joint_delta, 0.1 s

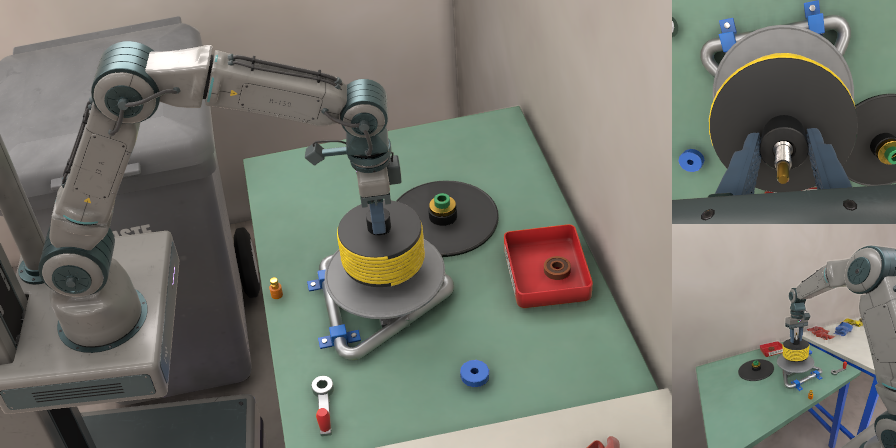R joints 2 22 -1 89 1 69 -4, 578 -22 204, 0 0 -100, -2 100 0, 39. Torso joints 386. Camera 591 -1305 1379, -5 73 -68, 99 -5 -12

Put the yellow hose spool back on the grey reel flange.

R500506500518500476501461
